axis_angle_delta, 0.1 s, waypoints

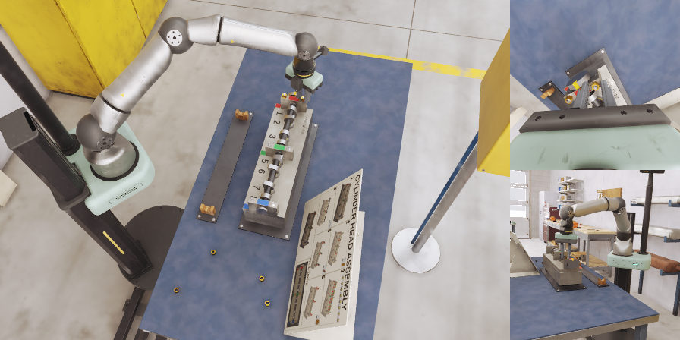R 656 -216 179, 0 0 -100, 25 -97 0, 22. Base. Camera 64 -971 1347, 23 46 -86, 83 -55 -7

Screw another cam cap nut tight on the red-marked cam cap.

position: 0.0 0.0 0.0; rotation: 0.03 0.09 1.00 0.6; gripper: 2.5
base: 0.0 0.0 0.0
